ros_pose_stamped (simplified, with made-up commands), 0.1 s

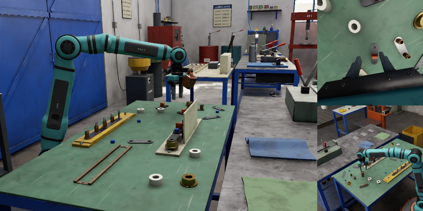R 641 361 97, -1 -1 -100, 31 95 -1, 52. Base. Camera 1164 -1110 429, -38 89 -24, 92 39 -2
pose: {position: {x: 0.6409, y: 0.3608, z: 0.0973}, orientation: {x: -0.158, y: -0.987, z: 0.004, w: 0.002}}
gripper: {position: 0.0518}
base: {forward: 0.0000, left: 0.0000, turn_left: 0.000}

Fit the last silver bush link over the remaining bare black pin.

pose: {position: {x: 0.6768, y: 0.4172, z: 0.0833}, orientation: {x: -0.064, y: -0.998, z: 0.000, w: 0.000}}
base: {forward: 0.0000, left: -0.0001, turn_left: 0.000}
